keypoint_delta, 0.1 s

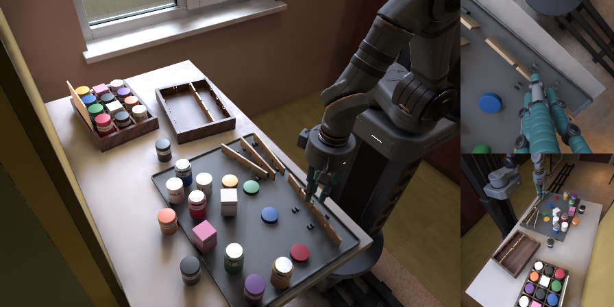R 227 711 551, -1 100 0, 91 1 42, 25. Camera 779, 1 72 70, 100 -2 0

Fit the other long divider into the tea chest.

R500505499500500500500500500
